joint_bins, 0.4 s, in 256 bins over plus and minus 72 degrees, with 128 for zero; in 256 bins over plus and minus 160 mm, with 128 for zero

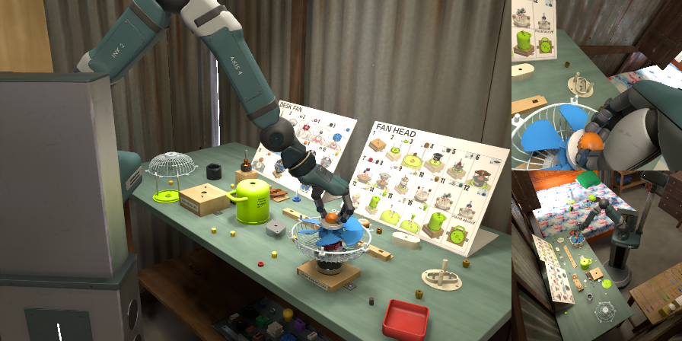R joints 91 35 116 -11 22, 82 -559 161, 22 -8 -97, -31 -95 1, 19, tips 16 30 124, 22 64 125, 4 64 124. Torso joints 713. Base. Camera -898 -452 615, 94 7 -33, 7 -100 0

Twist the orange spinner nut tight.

128 128 128 128 128 98 127 101 135 129 147 131 128 143 130 128 128 128 128
